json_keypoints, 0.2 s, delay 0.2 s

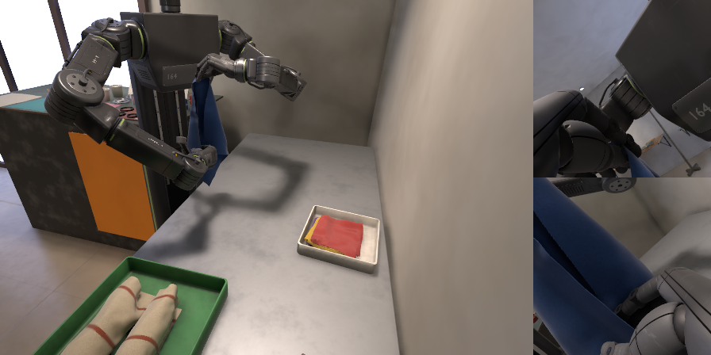R 291 -94 1005, -97 20 -17, 20 98 -3, 12, tips 13 27 104, 18 51 106, 3 52 105, -10 51 102, -24 53 92. L 284 -58 1222, -68 -42 -61, 46 41 -79, 0, tips 11 -41 104, 20 -43 106, 1 -41 106, -10 -38 102, -23 -39 92. Base. Camera 1053 -570 1383, -61 63 -48, 71 70 3
{"right": {"points": [406.9, -117.0, 1026.2, 287.8, -109.1, 1006.0, 294.3, -78.0, 1004.9], "thumb": [12.7, 27.0, 104.3], "index": [18.0, 51.0, 105.6], "middle": [3.3, 51.8, 105.1], "ring": [-10.2, 51.5, 102.0], "little": [-23.5, 53.3, 92.1]}, "left": {"points": [365.6, -8.0, 1294.6, 288.9, -53.9, 1214.0, 279.8, -62.1, 1229.8], "thumb": [11.2, -41.1, 104.1], "index": [20.0, -43.3, 105.9], "middle": [1.4, -40.8, 106.5], "ring": [-10.2, -38.5, 102.0], "little": [-22.7, -39.4, 92.0]}, "base": [0.0, 0.0, 0.000]}

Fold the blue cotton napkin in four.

{"right": {"points": [407.3, -116.7, 1025.6, 288.8, -105.9, 1005.3, 294.2, -80.0, 1004.4], "thumb": [12.7, 30.7, 104.5], "index": [17.4, 47.2, 105.3], "middle": [3.3, 47.6, 105.1], "ring": [-10.2, 47.9, 102.0], "little": [-23.5, 48.8, 92.1]}, "left": {"points": [365.7, -8.0, 1294.6, 288.9, -53.9, 1214.0, 279.7, -62.0, 1229.8], "thumb": [15.9, -64.8, 91.8], "index": [15.9, -27.0, 98.7], "middle": [4.6, -31.3, 101.1]}, "base": [0.0, 0.1, 0.000]}
